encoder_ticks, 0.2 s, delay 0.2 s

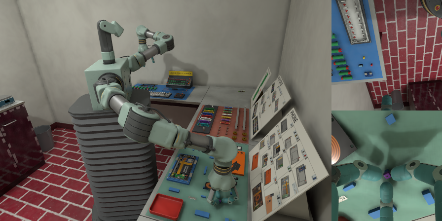R joints 93 66 -119 77 -103 76 -108, 469 -531 812, 0 0 -100, 10 -100 0, 15, tips 0 -15 133, 13 8 133, -14 8 133. L joints 109 24 63 108 21 128 86, 164 587 1123, 0 0 -100, 0 -100 0, 142, tips 0 82 147, 71 -41 147, -71 -41 147. Torso joints 347. Base. Camera 281 -1075 1450, 1 91 -42, 100 -4 -6
3108,2800,689,2924,871,2914,817,15,0,-15,133,13,8,133,-14,8,133,3290,2316,2763,3275,2291,3502,3030,142,0,82,147,71,-41,147,-71,-41,147,347,0,0,2048

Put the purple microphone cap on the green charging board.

3108,2800,689,2924,871,2914,816,4,0,-10,133,8,5,133,-8,5,133,3290,2316,2763,3275,2291,3502,3030,142,0,82,147,71,-41,147,-71,-41,147,347,0,0,2048
